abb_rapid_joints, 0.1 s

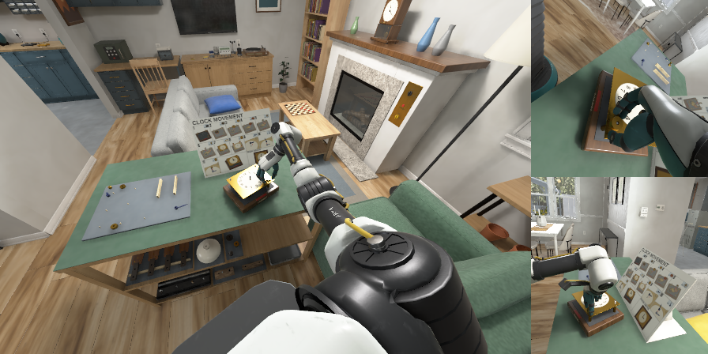R joints 42 30 57 60 -102 -86, 515 -393 98, 0 0 -100, 22 98 0, 29, tips 15 25 124, 24 69 125, 6 69 126, -10 40 66, -21 39 60. Torso joints 444. Base. Head -35 46. Camera 59 -52 698, 57 -40 -72, -58 -81 0
MoveAbsJ [42.3,30.3,56.9,60.1,-102.1,-85.8], vmax, fine, tool0;
g_MoveTo 29.1;
Set_thumb [15.2,24.5,124.4];
Set_index [23.6,68.7,125.2];
Set_middle [6.2,68.6,125.5];
Set_ring [-9.9,39.9,66.0];
Set_little [-21.4,39.1,59.7];
Set_torso [444.0];
Set_base [0.0,0.0,0.0];
Set_head [-35.5,45.8];

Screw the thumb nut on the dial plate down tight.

MoveAbsJ [49.9,27.6,45.0,54.1,-107.2,-100.2], vmax, fine, tool0;
g_MoveTo 29.0;
Set_thumb [15.1,24.6,124.4];
Set_middle [6.2,68.5,125.6];
Set_ring [-9.9,40.6,65.3];
Set_little [-20.8,39.0,59.3];
